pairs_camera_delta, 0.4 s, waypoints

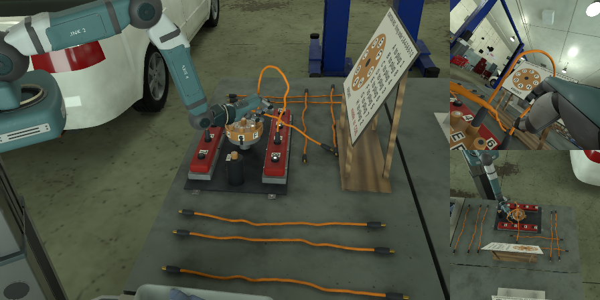R 133 -118 1319, 65 31 69, 66 -68 -32, 18, tips 15 24 125, 15 71 126, 7 43 74. Base. Camera 1660, -7 -83 -55

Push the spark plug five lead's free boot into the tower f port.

position x=+51 y=+12 z=+59 rotation rx=+0.0 ry=-1.3 rz=-1.4 grip=+1 thumb thumb_x=+0 thumb_y=+0 thumb_z=+0 index index_x=+0 index_y=+1 index_z=+0 middle middle_x=+0 middle_y=+0 middle_z=+0 | base forward=+0 left=+0 turn_left=+0.0
